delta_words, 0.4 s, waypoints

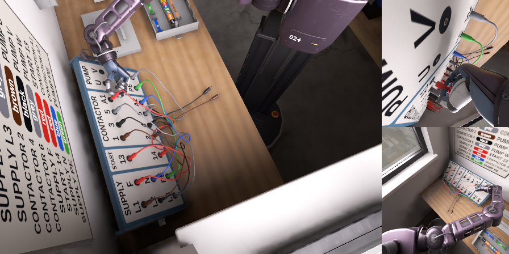R -216 782 385, 0 14 -99, 64 76 10, 1, tips 16 30 90, 15 49 91, 5 38 52, -9 37 47, -18 36 42. Base. Camera 958, 4 94 34, 100 -4 0

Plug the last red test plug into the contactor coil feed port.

R left 3 down 2 near 2 tipaway 4 cw 3 close 1t501512494i503487492m500501499r500500499l500500500 B500500500
